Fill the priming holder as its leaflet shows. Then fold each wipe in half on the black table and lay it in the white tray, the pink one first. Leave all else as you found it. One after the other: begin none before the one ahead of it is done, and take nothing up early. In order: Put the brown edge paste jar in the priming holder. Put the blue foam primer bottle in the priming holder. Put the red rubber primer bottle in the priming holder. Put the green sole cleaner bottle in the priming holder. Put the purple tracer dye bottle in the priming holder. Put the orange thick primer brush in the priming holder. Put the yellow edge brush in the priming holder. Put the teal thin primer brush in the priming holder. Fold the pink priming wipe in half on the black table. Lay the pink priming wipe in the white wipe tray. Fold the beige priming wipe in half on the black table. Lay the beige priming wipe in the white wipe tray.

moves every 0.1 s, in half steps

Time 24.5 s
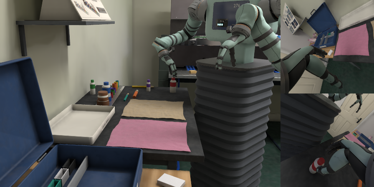C515 R551576634525597506523500403049t513508605i518570606m504571605e584518701 L581538488500600500577500564081t513510603i518411604m503410605e650546496

R501538497t500502500i500499500m500498500
R501540497t500502500i500498500m500499500
R502534499t500509499i500493499m500496499
R502526499t500502500i500498500m500499500e511522486
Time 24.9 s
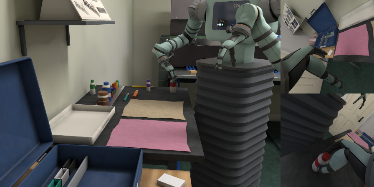C515 R552585634526596506524500403041t513513605i518566605m504568605e584523699 L581538488500600500577500564081t513510603i518411604m503410605e650546496

R502514499t500498500i500501500m500499500e509514491
Rt500496500
hold
hold
Rt500503500i500497500m500497500
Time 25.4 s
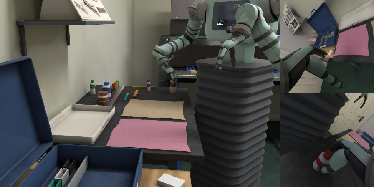C515 R552587634525597506524500403042t513512604i518567605m504567605e586525697 L581538488500600500577500564081t513510603i518411604m503410605e650546496

Rt500505500i500495500m500495500
Rt500505500i500495500m500495500
Rt500504500i500495500m500495500
Rt500504500i500495500m500495500
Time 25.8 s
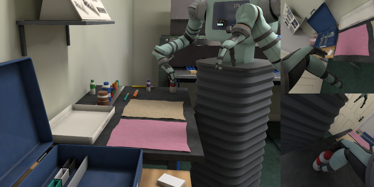C515 R552587634525597506524500403032t513516604i518561606m504561605e586525697 L581538488500600500577500564081t513510603i518411604m503410605e650546496

Rt500501500i500499500m499500500
Rt500507499i500495499m500499499
Rt501515497i500491498m500497499
Rt502519495i499488497m500494498
hold
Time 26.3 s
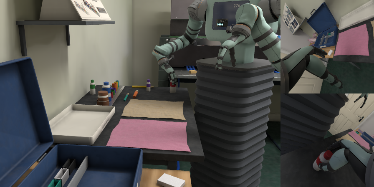C515 R552587634525597506524500403028t513519604i518560605m503560605e586525697 L581538488500600500577500564081t513510603i518411604m503410605e650546496

Rt502518495i499486496m500492498
hold
Rm501493498
R499494498
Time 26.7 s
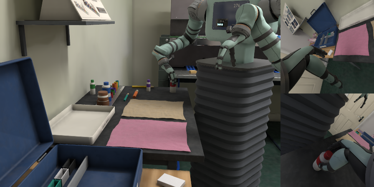C515 R552587634525597506524500403028t513519604i518560605m503559605e586525697 L581538488500600500577500564081t513510603i518411604m503410605e650546496

R495476498500504500500
R486458494500510500500
R460452486500516500500
R433452477500522500500
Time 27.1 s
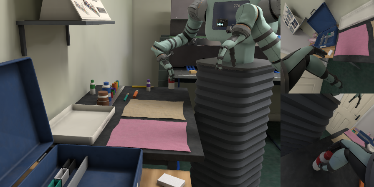C515 R547580632526597504517500401028t513519604i518560605m504559605e582522699 L581538488500600500577500564081t513510603i518411604m503410605e650546496

R416460470500528500500e446508491
R410472466500532500500
R413480467500534500500
R413486469499534503500
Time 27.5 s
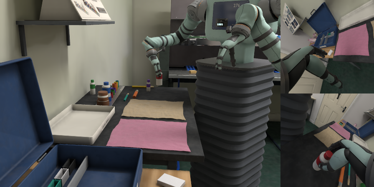C515 R528573626527596499493501400028t513519604i518560605m504559605e569524697 L581538488500600500577500564081t513510603i518411604m503410605e650546496

R418490469499536503500e461524475
R421494470499536503500e462524472
R422496469501536502500e462522472
R422496469501536502500e463520469
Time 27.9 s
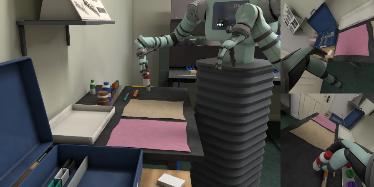C515 R509572619525596492467501406028t513519604i518560605m504559605e560528691 L581538488500600500577500564081t513510603i518411604m503410605e650546496

R421498470499534503500e464520467
R421500470499534503500e462520463
R420502468501536502500e460520459
R417504467501536502500
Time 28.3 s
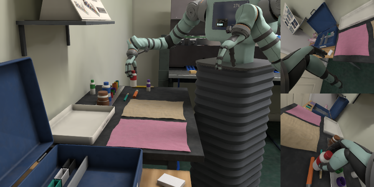C515 R491573612522597485443500418028t513519604i518560605m504559605e550532683 L580538488500600500577500564081t513510603i518411604m503410605e650546496

R414504464499534503500
R411506464499532503500
R414508464501530502500
R421510465501524502500
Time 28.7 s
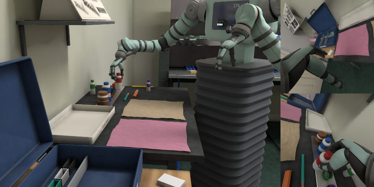C515 R470575604517596480425500434028t513519604i518560605m504559605e539535670 L580538488500600500577500564081t513510603i518411604m503410605e650546496

R438508474501518502500e466510445
R459506484501510502500
R480502492501504502500
hold
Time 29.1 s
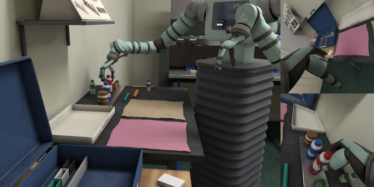C515 R460577599516596479419500441028t513519604i518560605m504559605e533536662 L580538488500600500577500564081t513510603i518411604m503410605e650546496

R504498500
R504498500501500502500
hold
hold
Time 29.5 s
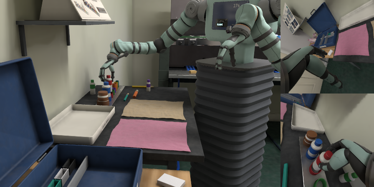C515 R460577599515597479419500441028t513519604i518560605m504559605e534536662 L580538488500600500577500564081t513510603i518411604m503410605e650546496

hold
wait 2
R505494502
hold
hold
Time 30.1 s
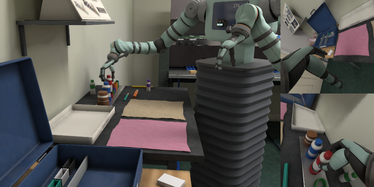C515 R460577600515597479419500441028t513519604i518560605m504559605e534536662 L580538488500600500577500564081t513510603i518411604m503410605e650546496

R502496499
hold
R502500499
R501506502503500501500
R501510502
R503512501
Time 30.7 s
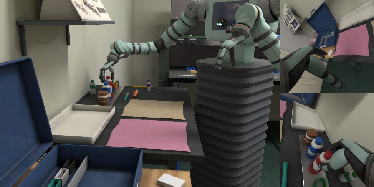C515 R460579600515597480419500441028t513519604i518560605m504559605e534536661 L580538488500600500577500564081t513510603i518411604m503410605e650546496

R503514501
R503520501501500502500
R502520499
R502516499
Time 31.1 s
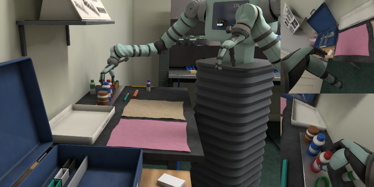C515 R460583600514597481419500441028t513519604i518560605m504559605e535538660 L580538488500600500577500564081t513510603i518411604m503410605e650546496

R503508501
R503500501
hold
hold
Rt500510498i500494499m500497499
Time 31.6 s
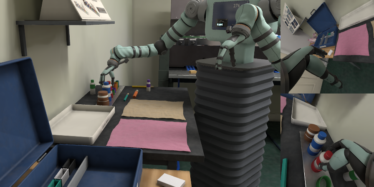C515 R460585600514597481419500441028t513519604i518560605m504559605e535538659 L581538488500600500577500564081t513510603i518411604m503410605e650546496

Rt501500500i500499500m500499500
Rt500499500i500501500m500501500
Rt500499500i500502500m500502500
Rt500499500i500502500m500503500
Rt500498500i500503500m500503500
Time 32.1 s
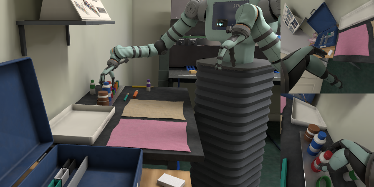C515 R460585600514597481419500441033t513516604i518562605m504561605e535538659 L580538488500600500577500564081t513510603i518411604m503410605e650546496

Rt500494500i500505500m500506500
Rt500495500
hold
hold
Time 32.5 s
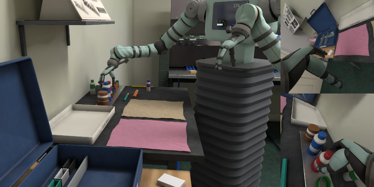C515 R460585600514597481419500441043t513511604i518567605m503567605e535538659 L580538488500600500577500564081t513510603i518411604m503410605e650546496

hold
hold
R503478501
R502454499
R504430498503498501500
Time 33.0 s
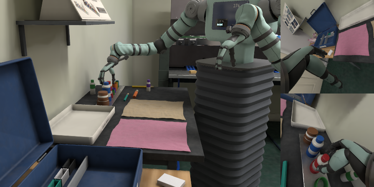C515 R460579600514597481419500441043t513511604i518567605m503567605e534537661 L580538488500600500577500564081t513510603i518411604m503410605e650546496

R503414501505492502500
R494410505509486505500
R482418513510482506500
R462454532511480508500e471468494
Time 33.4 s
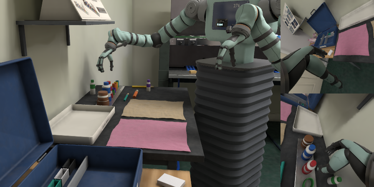C515 R456561602511599489427501432043t513511604i518567605m503567605e528528665 L581538488500600500577500564081t513510603i518411604m503410605e650546496

R441492549512480510500e472480480
R436518556512480512500e476488474
R439532557511482513500
R444540554506486513500
